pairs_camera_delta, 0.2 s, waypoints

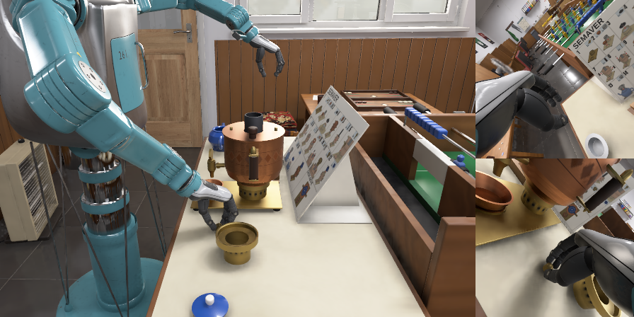R -48 163 911, 8 91 41, 95 -19 25, 10, tips 15 34 124, 24 60 125, 6 59 124. L 118 -310 1334, 9 92 39, -99 7 8, 28, tips 16 -25 124, 24 -68 125, 6 -68 126. Base. Camera 529, -1 -92 -40

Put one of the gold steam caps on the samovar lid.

R: position x=+0 y=-3 z=-1 grip=-10 thumb thumb_x=+1 thumb_y=+11 thumb_z=-3 index index_x=-1 index_y=-6 index_z=-2 middle middle_x=+0 middle_y=-5 middle_z=-1 | L: grip=-1 thumb thumb_x=+0 thumb_y=+0 thumb_z=+1 index index_x=+0 index_y=+1 index_z=+0 middle middle_x=+0 middle_y=+0 middle_z=+0 | base forward=+0 left=+0 turn_left=+0.0
